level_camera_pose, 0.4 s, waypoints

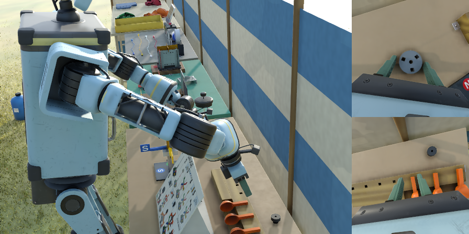R 171 841 1267, 35 93 5, 15 -1 -99, 36. L 75 908 1711, 44 85 -29, -53 -2 -85, 71. Base. Camera 1644, -3 41 91, 100 7 0
R543710567535593505515499401036 L519727678544585471447498415071 B500500500

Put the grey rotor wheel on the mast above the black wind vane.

L519728678544585471447499415050
